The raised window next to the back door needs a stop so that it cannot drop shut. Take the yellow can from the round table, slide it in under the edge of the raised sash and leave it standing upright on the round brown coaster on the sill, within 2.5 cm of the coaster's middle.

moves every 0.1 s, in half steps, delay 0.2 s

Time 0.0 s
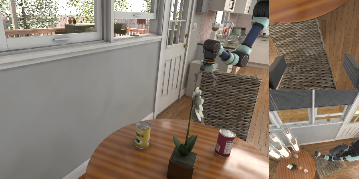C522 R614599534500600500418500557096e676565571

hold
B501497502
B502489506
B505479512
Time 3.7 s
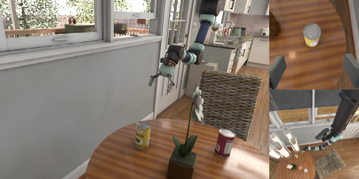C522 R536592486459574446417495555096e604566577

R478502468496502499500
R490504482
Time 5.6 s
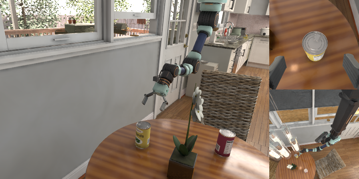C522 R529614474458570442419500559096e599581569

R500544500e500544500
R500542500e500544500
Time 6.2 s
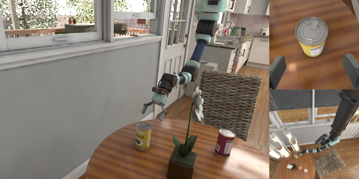C522 R529628474458570442419500559096e599595569

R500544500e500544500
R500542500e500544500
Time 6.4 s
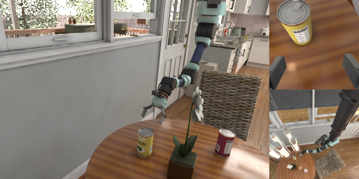C522 R529633474458570442419500559096e599599569

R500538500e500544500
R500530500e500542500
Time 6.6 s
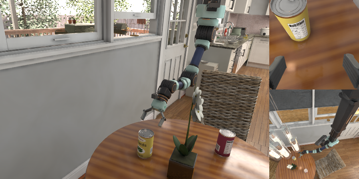C522 R529638474458570442419500559096e599604569

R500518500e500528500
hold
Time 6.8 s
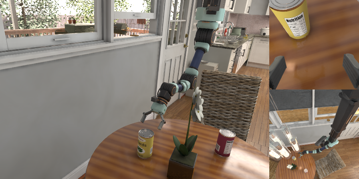C522 R529642474458570442419500559096e599609569

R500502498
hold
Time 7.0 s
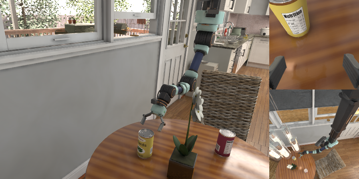C522 R529644474458570442419500559096e599612569

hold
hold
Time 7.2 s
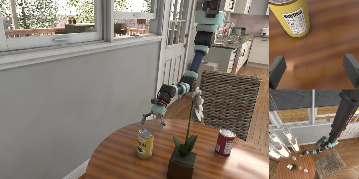C522 R529644474458570442419500559096e599612569

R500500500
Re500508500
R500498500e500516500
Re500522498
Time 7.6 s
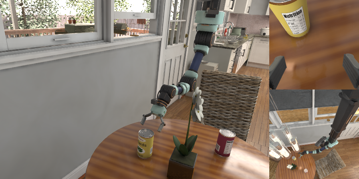C522 R529644474458570442419500559096e599612569

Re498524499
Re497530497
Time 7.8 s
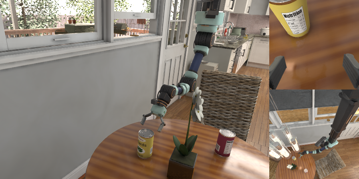C522 R529644474458570442419500559096e599614569

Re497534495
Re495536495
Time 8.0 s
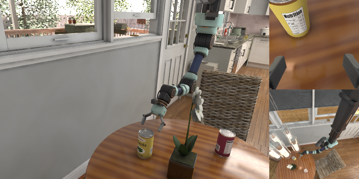C522 R529644474458570442419500559096e598616568

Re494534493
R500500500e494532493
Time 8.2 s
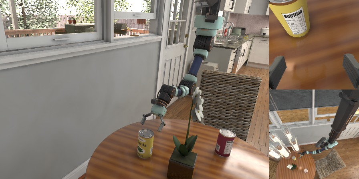C522 R529644474458570442419500559096e598620568

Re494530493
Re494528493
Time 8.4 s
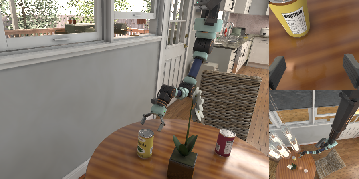C522 R529644474458570442419500559096e597624567

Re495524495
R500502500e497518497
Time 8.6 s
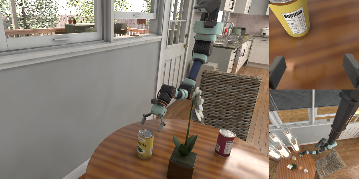C522 R529644474458570442419500559096e597627566

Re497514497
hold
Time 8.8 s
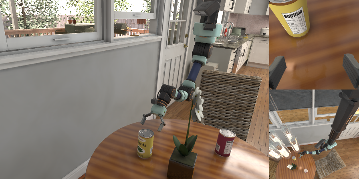C522 R529644474458570442419500559096e596630566

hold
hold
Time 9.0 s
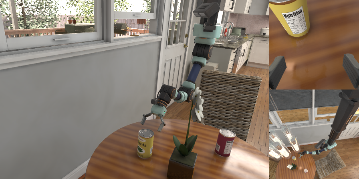C522 R529644474458570442419500559096e596631565

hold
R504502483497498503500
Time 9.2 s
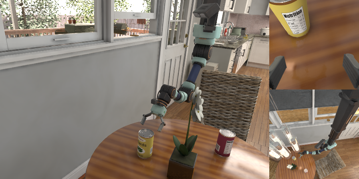C522 R529644474458570442419500559096e596631565

R506504464493498504500
R507506445491496506500
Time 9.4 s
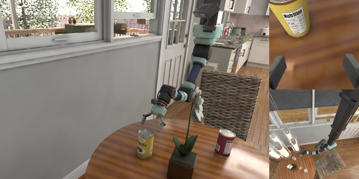C522 R529644474458569442419500559096e596631565

R503508436489494507500
R494512433489494507500
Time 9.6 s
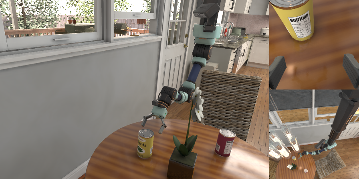C522 R530644469457567439419500558096e596631564

R484512434490494509500
R475516436491496506500
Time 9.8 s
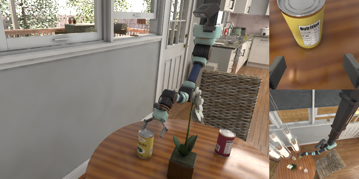C522 R531646462457564436417500556096e596629561

R470518441495498503500
R470514450
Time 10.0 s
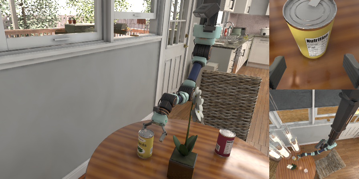C522 R529647454456560433416500554096e595625558

R474512461
R481510472
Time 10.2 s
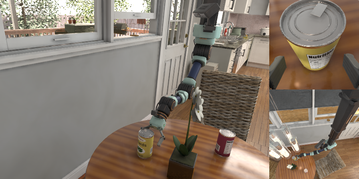C522 R525649448456559432416500554096e593620553

R488506482
hold
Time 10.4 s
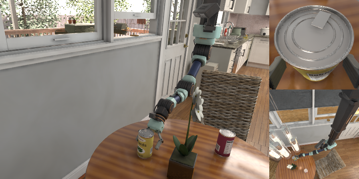C522 R523650444456559432416500554096e590613549

R498502499
hold
